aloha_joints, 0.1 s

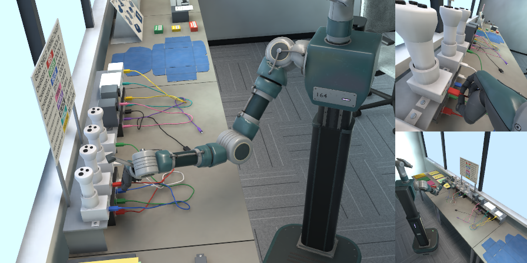R joints 37 14 32 67 -54 -97 114, 481 -574 124, 21 -37 -91, -87 -49 0, 0, tips 17 39 104, 19 54 108, 7 45 63, -10 43 56, -22 42 51. Torso joints 734. Base. Camera 1439 216 1168, -73 -38 -57, -43 90 -5
[0.637, 0.236, 0.566, 1.177, -0.937, -1.698, 1.989, 0.00, 0.017, 0.039, 0.104, 0.019, 0.054, 0.108, 0.007, 0.045, 0.063, -0.010, 0.043, 0.056, -0.022, 0.042, 0.051, 0.734, 0.000, 0.000, 0.000]

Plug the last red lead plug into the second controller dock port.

[0.655, 0.251, 0.566, 1.142, -0.933, -1.680, 1.993, 0.00, 0.019, 0.052, 0.098, 0.022, 0.039, 0.098, 0.007, 0.045, 0.063, -0.010, 0.043, 0.055, -0.021, 0.041, 0.051, 0.734, 0.000, 0.000, 0.000]
